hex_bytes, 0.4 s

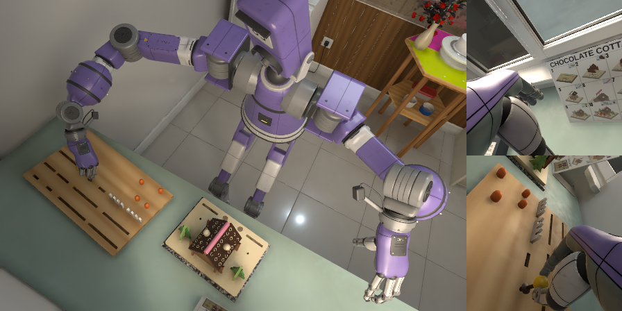R -363 986 550, -20 97 -16, 63 0 -78, 7, tips 15 31 124, 15 63 125, 6 44 67, -10 41 59. L 386 661 177, 0 100 0, -3 0 100, 96, tips 15 12 123, 21 -106 124, 4 -106 125, -13 -107 122. Base. Camera 1057, 12 82 56, 99 -14 0

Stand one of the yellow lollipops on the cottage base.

7F97FF7E7800800800FFF8008008008008008008028027CE8008147DE800800800800800800000800800800800800800800800800800800800800800800
